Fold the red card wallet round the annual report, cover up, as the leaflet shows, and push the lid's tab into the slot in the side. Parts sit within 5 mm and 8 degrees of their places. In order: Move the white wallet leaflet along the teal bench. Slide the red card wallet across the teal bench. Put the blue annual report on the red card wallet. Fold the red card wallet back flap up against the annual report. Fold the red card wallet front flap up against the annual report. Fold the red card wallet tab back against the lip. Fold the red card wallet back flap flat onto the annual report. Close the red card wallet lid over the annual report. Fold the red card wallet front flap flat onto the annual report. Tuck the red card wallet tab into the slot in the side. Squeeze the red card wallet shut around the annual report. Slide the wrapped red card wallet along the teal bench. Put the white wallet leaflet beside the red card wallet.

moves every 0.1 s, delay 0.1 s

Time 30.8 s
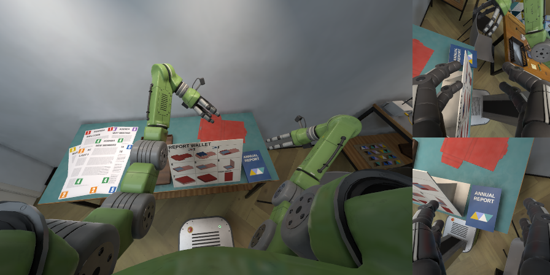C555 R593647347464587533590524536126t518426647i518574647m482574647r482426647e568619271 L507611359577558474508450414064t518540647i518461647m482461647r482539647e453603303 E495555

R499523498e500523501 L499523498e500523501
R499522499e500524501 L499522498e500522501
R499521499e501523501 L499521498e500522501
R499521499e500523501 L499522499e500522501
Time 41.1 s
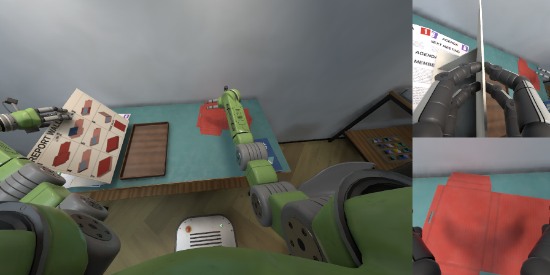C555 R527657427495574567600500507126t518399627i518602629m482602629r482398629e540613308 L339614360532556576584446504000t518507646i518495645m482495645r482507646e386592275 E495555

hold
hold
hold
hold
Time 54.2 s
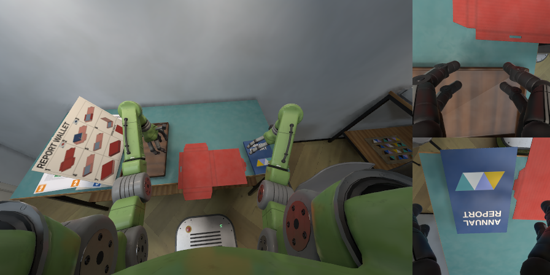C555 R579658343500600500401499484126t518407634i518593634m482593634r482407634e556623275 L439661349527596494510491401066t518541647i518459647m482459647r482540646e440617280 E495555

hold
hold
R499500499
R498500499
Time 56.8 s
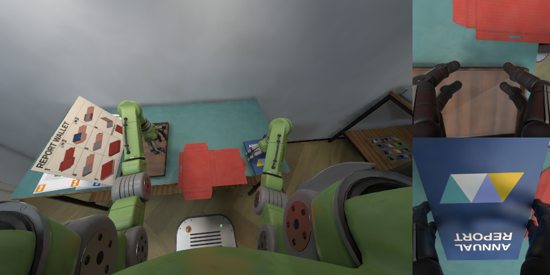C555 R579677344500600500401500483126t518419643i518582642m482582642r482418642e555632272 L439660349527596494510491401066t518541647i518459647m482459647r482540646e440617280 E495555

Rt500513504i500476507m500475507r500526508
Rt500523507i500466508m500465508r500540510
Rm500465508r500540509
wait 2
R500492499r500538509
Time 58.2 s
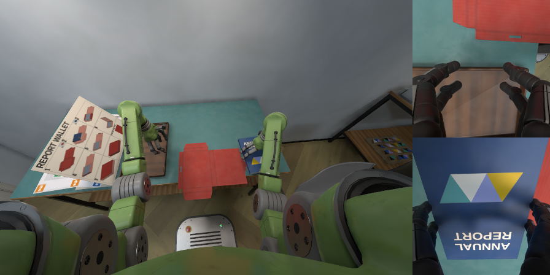C555 R566666341501600500401501484126t518420643i518579643m482579643r482420643e552626268 L439660349527596494510491401066t518541647i518459647m482459647r482540646e440617280 E495555

Re499496500
hold
hold
hold
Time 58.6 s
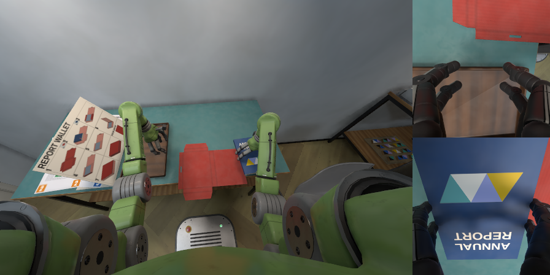C555 R561666340500600500401500484126t518420643i518579643m482579643r482420643e551626267 L439661349527596494509491401066t518541647i518459647m482459647r482540646e440618280 E495555

hold
Lt500503500i500497500m500496500r500504500
Lt500519500i500481500m500481500r500520500
Lt500540494i500459494m500459494r500541494
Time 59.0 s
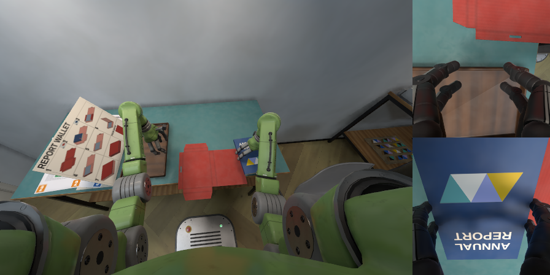C555 R561666340500600500401500483126t518420643i518579643m482579643r482420643e551626267 L439661349527596494510491401070t518543647i518457647m482457647r482542646e440618280 E495555

Lt500550484i500447484m500448484r500549487
Lt500540482i500457482m500457482r500543482
Lt500522486i500476486
Rt500522506i500468507r500539508 Lm500490493
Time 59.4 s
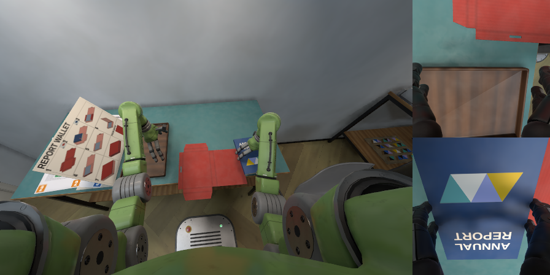C555 R561666340500600500401500483126t518420643i518579643m482579643r482420643e550626267 L439661349527596494510491401126t518594634i518403633m482403633r482596634e440618280 E495555

Lt500505494i500497497
hold
hold
R482500496 L501495502500501500500t500495505i500506504m500507504r500494504
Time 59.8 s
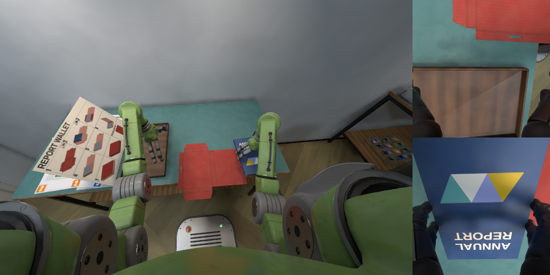C555 R561666340500600500401500483126t518421643i518580643m482580643r482420643e551626267 L439661349527596494510491401126t518601627i518398629m482397629r482602629e440618280 E495555

R463503493500501500500 L503491505t500489509i500512507m500513507r500488507
R455504491 L502493503501501500500t500489509i500513508m500512507r500488507
R456503492500501500500 L500497500t500488509i500512508m500512508r500489507
R457503492500502501500 Lt500488508i500511508m500512508r500490507
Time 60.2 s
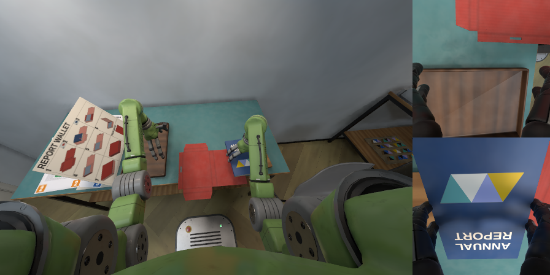C555 R547668337501600500401501485126t518421643i518580643m482580643r482421643e548626263 L440659351527596494508491401126t518590636i518410636m482410636r482591636e440616281 E495555

R457504491500502501500 Lt500488508i500512508m500512508r500488508
R456504492 Lt500489507i500513507m500512507r500487508
R457503492500501501500 Lt500492504i500513504m500511504r500487505
R457503492 Lt500492502i500512503m500511503r500487503
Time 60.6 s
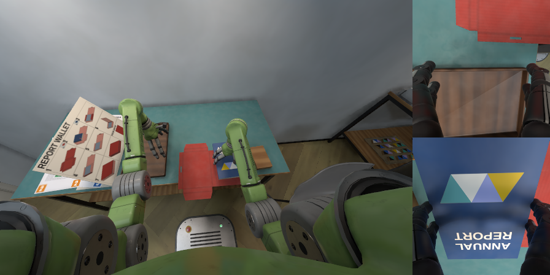C555 R528670334501600500401501487126t518421643i518580643m482580643r482421643e545625261 L440659351526596494508492401126t518576646i518424645m482423645r482577645e440616281 E495555

R457503491500501501500 Lt500493500i500511501m500510501r500490501
R457504491 Li500512500m500512500r500489500
R457503492500501501500 Lt500496500i500511500m500512500r500488500
R457503492500502501500 Lt500493500i500511500m500511500r500488500
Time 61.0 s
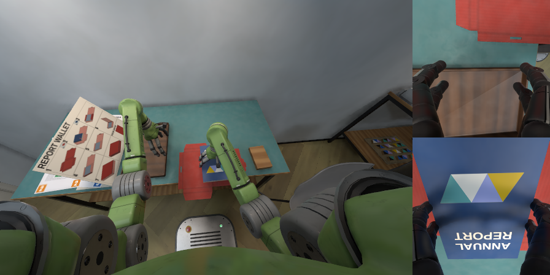C555 R509672331501600500401501489126t518421643i518580643m482580643r482421643e542625262 L440659351526596494508492401112t518568647i518440647m482438647r482562647e440616281 E495555

R457503492 Lt500490500i500511500m500512500r500488500
R458503492500501501500 Lt500490500i500511500m500512500r500488500
R460502492 Lt500491500i500511500m500512500r500488500
R475501495 Lt500491500i500505500m500505500r500495500
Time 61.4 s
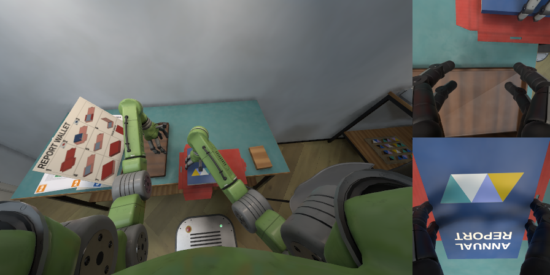C555 R490674328501600500400501491126t518421643i518580643m482580643r482421643e536624266 L440659351526596494508492401088t518556647i518452647m482452647r482547647e440616281 E495555

Lt500491500i500505500m500505500r500495500
Lt500491500
Lt501500500i500504500m500505500r500495500
R501498499 Lt500490499i500519497m500519497r500481497
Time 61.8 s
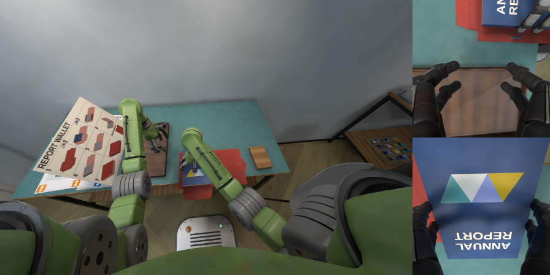C555 R486675327500600500400500491126t518421643i518580643m482580643r482421643e534623267 L440659351527596494508492401072t518545647i518458647m482458647r482542647e440616281 E495555

Re499504501 Lt500498500i500501500m500501500r500501500
Lt500496500i500496500m500496500r500504500
Lt500490499i500505499m500505499r500495499
Lt500499500i500496500m500495500r500504500
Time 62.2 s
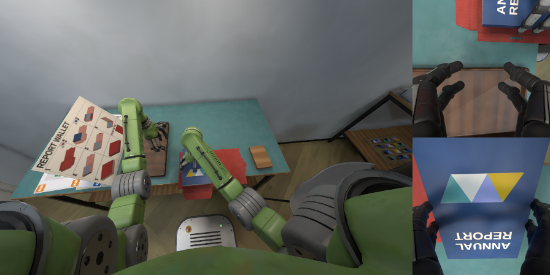C555 R486674327500600500400500491126t518421643i518580643m482580643r482421643e534623267 L440658351527596494508492401064t519541647i518462646m482462646r482538646e440616281 E495555

R501503499
R501509500500501500500
R502513501t500522506i500466508m500465508r500537508
R501512501 Li500498500
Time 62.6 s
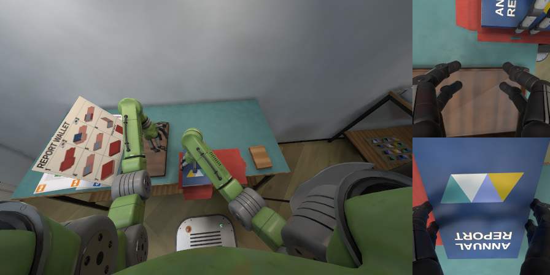C555 R486677327500600500400500492126t518421643i518580643m482580643r482421643e533624267 L440658351527596494508492401064t519540647i518460646m482460646r482540646e440616281 E495555

R501510500
R501507499
R501504499
R501500499
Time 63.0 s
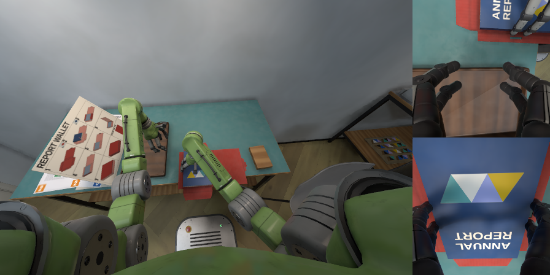C555 R486682327500600500400500492126t518421643i518580643m482580643r482421643e534626267 L440658351527596494508492401066t519541647i518459646m482459646r482541646e440616281 E495555

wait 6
R501498499
hold
hold
R501501499
R501503499
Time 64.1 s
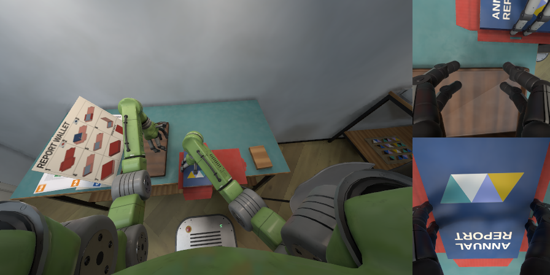C555 R486682328500600500400500492126t518421643i518580643m482580643r482421643e534626267 L440658351527596494508492401066t519541647i518459646m482459646r482541646e440616281 E495555

R501502499
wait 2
R500500499t500511504i500483506m500483506r500518506
Rt501500500i500500501m500500501r500500501
Rt500499499i500501499m500501499r500499499
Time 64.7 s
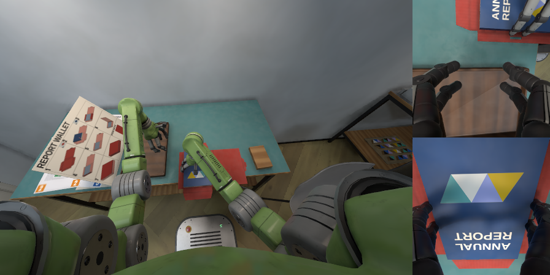C555 R486683328500600500400500492126t518420643i518580642m482580643r482420643e534627267 L440658351527596494508492401066t519541647i518459646m482459646r482541646e440616281 E495555

R501500499t500499499i500501499m500501499r500499499
Rt500499499i500501499m500501499r500499499
Rt500498498i500502498m500502498r500498498
Rt500490493i500510493m500509493r500491493
Rt500491494m500508494r500492494
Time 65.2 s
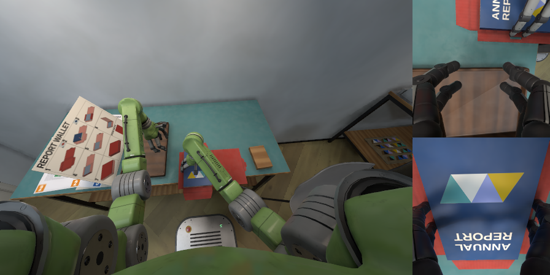C555 R487683328500600500400500492126t519418641i518583641m482583641r482417641e534627267 L440658351527596494508492401066t519541647i518459646m482459646r482541646e440616281 E495555

Rt500494497i500506496m500505497r500495497
Rt500499500i500501500
hold
hold
R500494499
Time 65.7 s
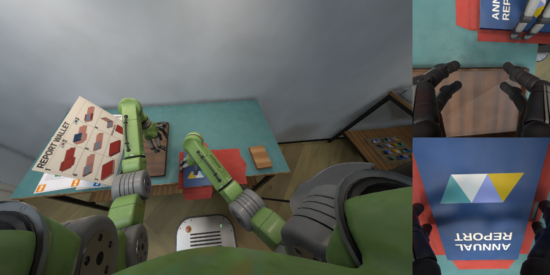C555 R487683328500600500400500492126t519409636i518591636m482590636r482410636e534627267 L440658351527596494508492401066t519541647i518459646m482459646r482541646e440616281 E495555

R501486499
R501480499
R501478499m500501500
R502482495500498503500t500505504i500494504m500495504r500505504
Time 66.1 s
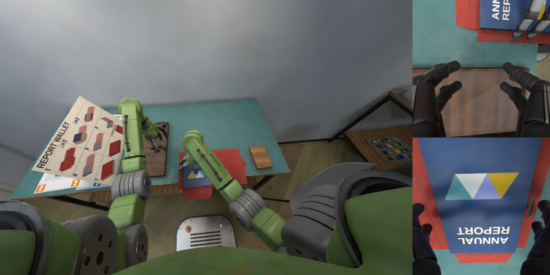C555 R487678327500600500400500492126t519410636i518590636m482590637r482410636e534625267 L440658351527596494508492401066t519541647i518459646m482459646r482541646e440616281 E495555

R506490487498495509500t500511508i500488508m500489508r500510508
R509495482497492513500t500512508i500488508m500486509r500511508
R511497480497491514500t500512507i500488507m500486507r500513507
R510497480497491514500t500510504i500488504m500485504r500515504
